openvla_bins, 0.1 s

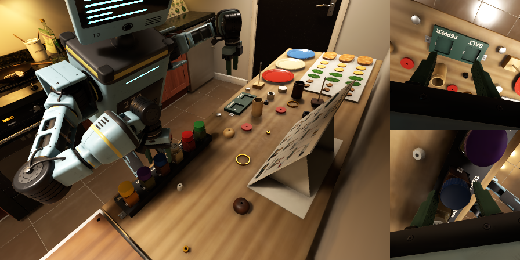R -125 103 746, 10 77 63, -100 8 6, 58. L 180 -291 1009, 11 77 63, 55 -58 60, 58. Base. Camera 1479, -10 -76 -64

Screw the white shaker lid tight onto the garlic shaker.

128 128 128 128 128 128 135 128 128 128 128 128 128 135 128 128 128
